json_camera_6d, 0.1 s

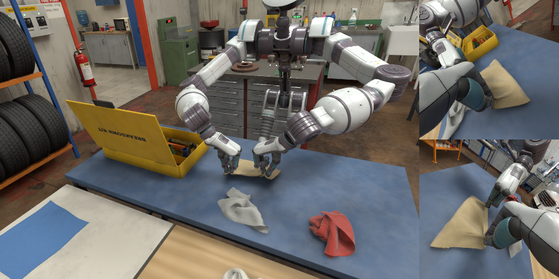R 79 118 981, 7 85 51, 90 17 -41, 0, tips 21 47 155, 25 66 155, 9 56 79. L 218 122 958, 7 86 51, 90 17 -41, 0, tips 21 -46 153, 25 -65 155, 9 -56 79. Base. Camera 668, -7 -86 -51
{"right": {"position": [0.079, 0.118, 0.981], "rotation": [0.437, -0.491, 0.754, 0.897, 0.171, -0.408], "gripper": 0.000, "thumb": [0.021, 0.047, 0.155], "index": [0.025, 0.066, 0.155], "middle": [0.009, 0.056, 0.079]}, "left": {"position": [0.218, 0.122, 0.958], "rotation": [0.437, -0.482, 0.759, 0.897, 0.170, -0.409], "gripper": 0.000, "thumb": [0.021, -0.046, 0.153], "index": [0.025, -0.065, 0.155], "middle": [0.009, -0.056, 0.079]}, "base": [0.000, 0.000, 0.000]}

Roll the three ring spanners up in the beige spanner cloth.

{"right": {"position": [0.077, 0.125, 0.984], "rotation": [0.437, -0.491, 0.754, 0.897, 0.171, -0.408], "gripper": 0.000, "thumb": [0.023, 0.067, 0.148], "index": [0.028, 0.049, 0.150], "middle": [0.008, 0.055, 0.079]}, "left": {"position": [0.217, 0.129, 0.960], "rotation": [0.438, -0.482, 0.759, 0.897, 0.170, -0.409], "gripper": 0.000, "thumb": [0.023, -0.062, 0.148], "index": [0.028, -0.049, 0.149], "middle": [0.009, -0.056, 0.079]}, "base": [0.000, 0.000, 0.000]}
